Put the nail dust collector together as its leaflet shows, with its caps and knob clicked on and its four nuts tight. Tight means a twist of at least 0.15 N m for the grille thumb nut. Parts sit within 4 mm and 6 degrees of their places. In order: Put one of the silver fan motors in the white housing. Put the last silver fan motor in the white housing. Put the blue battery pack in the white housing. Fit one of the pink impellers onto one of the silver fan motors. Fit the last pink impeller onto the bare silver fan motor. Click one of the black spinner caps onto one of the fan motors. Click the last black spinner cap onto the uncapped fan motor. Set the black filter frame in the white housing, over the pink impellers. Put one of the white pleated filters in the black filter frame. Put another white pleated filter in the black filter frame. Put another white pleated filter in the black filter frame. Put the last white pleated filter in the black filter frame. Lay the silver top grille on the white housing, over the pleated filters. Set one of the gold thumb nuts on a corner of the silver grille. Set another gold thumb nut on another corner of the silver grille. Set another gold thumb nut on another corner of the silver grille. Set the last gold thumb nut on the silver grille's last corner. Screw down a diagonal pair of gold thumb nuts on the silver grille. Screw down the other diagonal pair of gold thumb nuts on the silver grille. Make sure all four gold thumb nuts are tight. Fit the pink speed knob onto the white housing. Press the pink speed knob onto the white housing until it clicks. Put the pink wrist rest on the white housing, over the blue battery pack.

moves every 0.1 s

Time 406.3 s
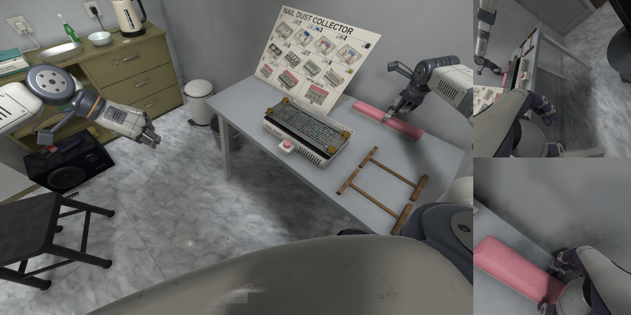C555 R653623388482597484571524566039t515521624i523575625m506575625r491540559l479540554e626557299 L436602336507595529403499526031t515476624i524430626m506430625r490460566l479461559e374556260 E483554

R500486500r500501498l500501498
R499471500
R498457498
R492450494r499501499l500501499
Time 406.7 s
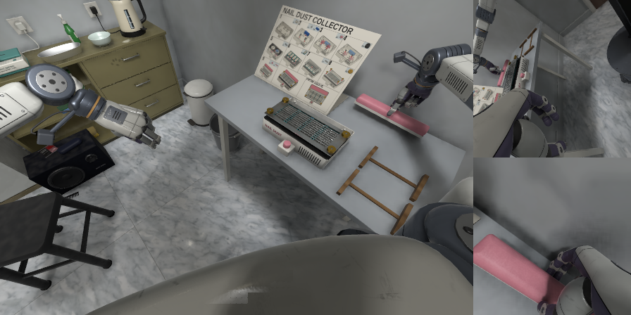C555 R652616387482597484571524566039t515521624i523574625m506574625r491541557l479540552e627555297 L436602336506595529403499526031t515476624i524430626m506430625r490460566l479461559e374556260 E483554

R483450489
R472458482
R462470475500499500500r500502499l500501500
R455483470
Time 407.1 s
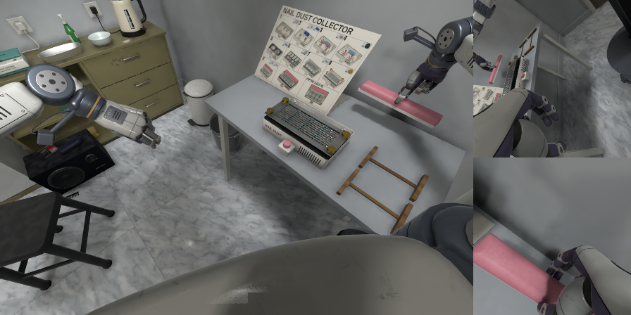C555 R643597381483597484571523566039t515521624i523574625m506574625r490542556l478542551e632551289 L436602336507595529403499526031t515476624i524430626m506430625r490460566l479461559e374556260 E483554

R451492469
R448498474
R444501480
R442502489
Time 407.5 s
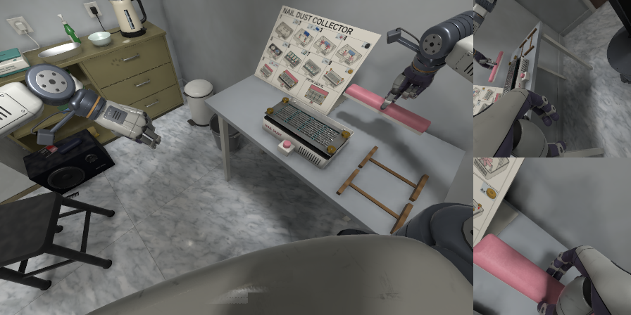C555 R623595371483597485571523567039t515521624i523574625m506574625r490543556l478542551e635549281 L436602336507595529403499526031t515476624i524430626m506430625r490460566l479461559e374556260 E483554

R441501498
R441501507
R442501515499500501500e483504537
R445503520e479504540
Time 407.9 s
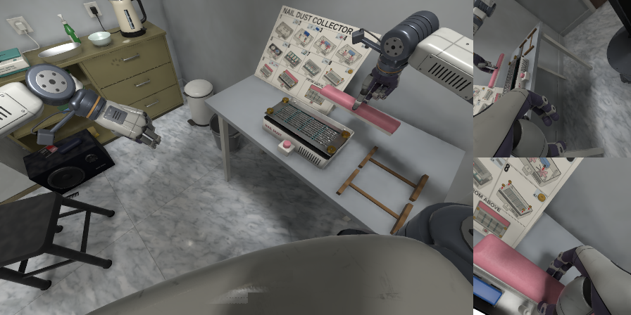C555 R603595371483597484571523566039t515521624i523574625m506574625r490543556l478542551e631551290 L436602336506595529403499526031t515476624i524430626m506430625r490460566l479461559e374556260 E483554

R449505521e477503540
R456511518
R465515515
R476520510
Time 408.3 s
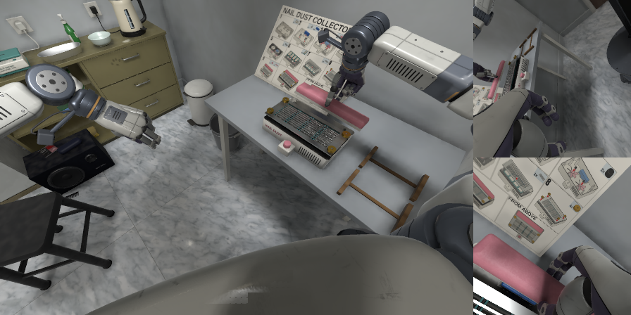C555 R582599379482597483571524566039t515521624i523574625m506574625r490543556l478542551e623553303 L436602336506595529403499526031t515476624i524430626m506430625r490460566l479461559e374556260 E483554

R488521505
R496516502
hold
R500501500
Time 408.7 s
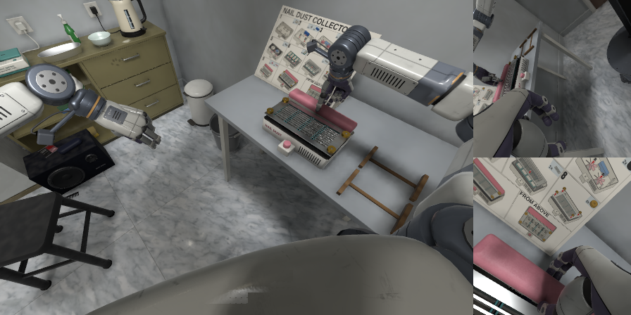C555 R579605381482597483571524566039t515521624i523574625m506574625r490543556l478542551e621555306 L436602336506595529403499526031t515476624i524430626m506430625r490460566l479461559e374556260 E483554

hold
hold
R500501500498499499500
R500502500496499498500
R500502501
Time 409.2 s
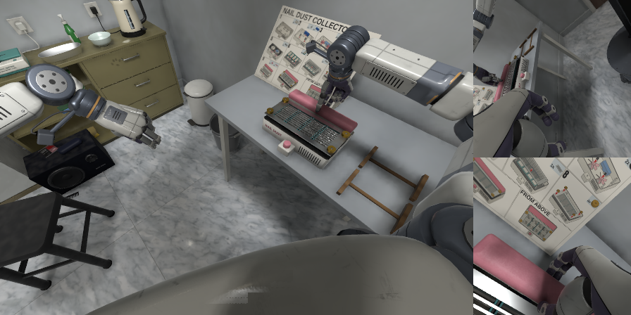C555 R579606381483597482571525566039t515521624i523574625m506574625r490543556l478542551e620555307 L436602336506595529403499526031t515476624i524430626m506430625r490460566l479461559e374556260 E483554

hold
hold
hold
R500501499
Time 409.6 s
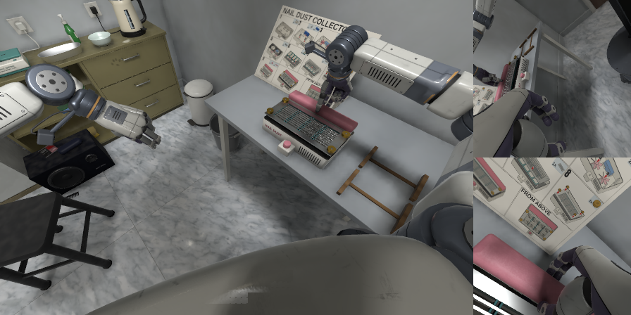C555 R579606381484597480571525566039t515521624i523574625m506574625r490543556l478542551e620555307 L436602336506595529403499526031t515476624i524430626m506430625r490460566l479461559e374556260 E483554

R500502500500499500500
R500503500
R500503500
R500503499
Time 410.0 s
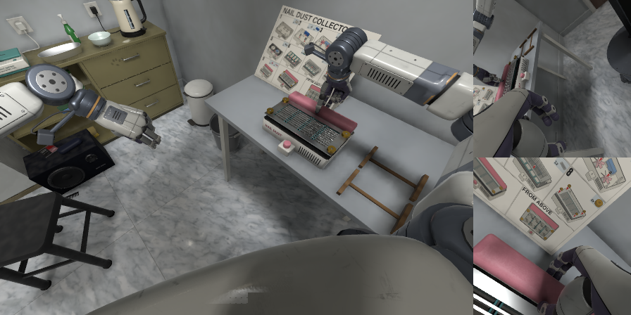C555 R579607381484597480570525567039t515521624i523574625m506574625r490543556l478542551e620555307 L436602336507595529403499526031t515476624i524430626m506430625r490460566l479461559e374556260 E483554

R500503500
R500502500
hold
hold
hold
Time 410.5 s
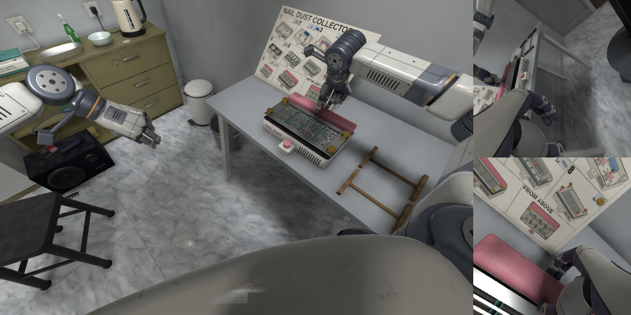C555 R579608381484597480570525567039t515521624i523574625m506574625r490543556l478542551e620556307 L436602336507595529403499526031t515476624i524430626m506430625r490460566l479461559e374556260 E483554

hold
R500500500500501500500
R500501500
R500502500i500491499m499489496
hold
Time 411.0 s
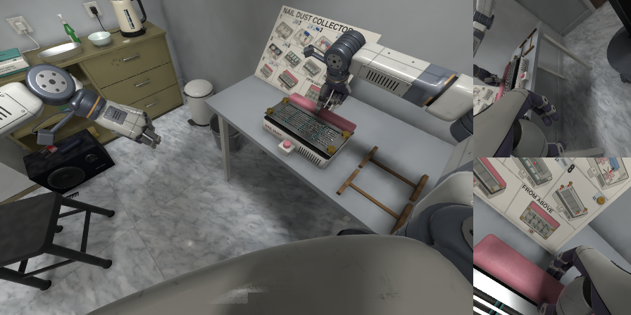C555 R579609381484597480571525566039t515520624i524574625m506574625r490543556l478542551e620556307 L436602336507595529403499526031t515476624i524430626m506430625r490460566l479461559e374556260 E483554

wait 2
Rt500510498i500496499m500495498
Rt500501500i500501500m500500501
Rt500498500i500502500m500502500
Rt500496500i500504500m500504500
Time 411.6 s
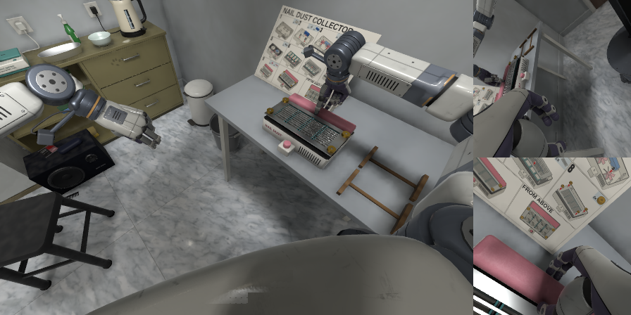C555 R579609381484597480571525566041t515519624i524576625m506575626r490543556l478542551e620556307 L436602336507595529403499526031t515476624i524430626m506430625r490460566l479461559e374556260 E483554

Rt500490500i500509500m500509500r500499502l500499501
Ri500507500r500497503l501498505
Rt500495500m500504500r500499505l500499503
Rr500499503l501498505
